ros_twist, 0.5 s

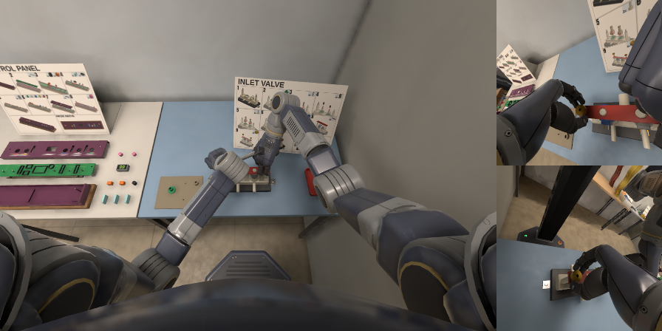R 454 -69 130, -1 0 -100, -87 49 0, 23, tips 16 27 124, 25 64 126, 6 65 126, -10 43 56, -22 42 51. L 451 85 129, -1 0 -100, -86 -51 1, 23, tips 14 -28 124, 24 -66 125, 6 -65 125, -10 -42 56, -22 -42 51. Base. Head 0 62. Camera 98 0 817, 47 0 -88, 0 -100 0

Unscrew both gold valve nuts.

right_twist: {linear: {x: -0.001, y: -0.001, z: 0.001}, angular: {x: -0.01, y: 0.00, z: -1.64}}
right_gripper: {position: 0.031}
right_thumb: {thumb_x: -0.003, thumb_y: -0.001, thumb_z: 0.000}
right_index: {index_x: -0.002, index_y: 0.009, index_z: 0.000}
right_middle: {middle_x: 0.000, middle_y: 0.007, middle_z: 0.000}
right_ring: {ring_x: 0.000, ring_y: -0.008, ring_z: 0.015}
right_little: {little_x: 0.001, little_y: -0.003, little_z: 0.014}
left_twist: {linear: {x: -0.001, y: 0.001, z: 0.000}, angular: {x: -0.01, y: 0.01, z: -1.65}}
left_gripper: {position: 0.032}
left_thumb: {thumb_x: 0.000, thumb_y: 0.008, thumb_z: 0.000}
left_index: {index_x: 0.000, index_y: -0.003, index_z: 0.000}
left_middle: {middle_x: 0.000, middle_y: -0.007, middle_z: 0.000}
left_ring: {ring_x: 0.000, ring_y: 0.001, ring_z: 0.012}
left_little: {little_x: 0.001, little_y: 0.006, little_z: 0.012}
cmd_vel: {linear: {x: 0.000, y: 0.000}, angular: {z: 0.000}}
head: {pan: 0.00, tilt: 0.00}
